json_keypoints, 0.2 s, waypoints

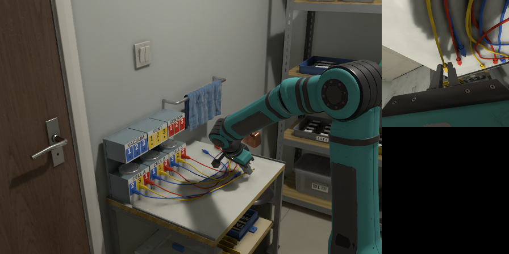R 622 -177 43, -1 -54 -84, 100 -2 -1, 12. Base. Camera -283 763 769, 74 -55 -39, -61 -79 -2
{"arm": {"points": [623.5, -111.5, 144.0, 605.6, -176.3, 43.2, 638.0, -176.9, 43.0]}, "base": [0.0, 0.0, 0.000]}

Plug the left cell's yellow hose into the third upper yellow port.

{"arm": {"points": [614.7, -105.1, 179.0, 616.4, -171.5, 78.6, 636.5, -167.8, 78.6]}, "base": [-0.2, 0.5, 0.000]}
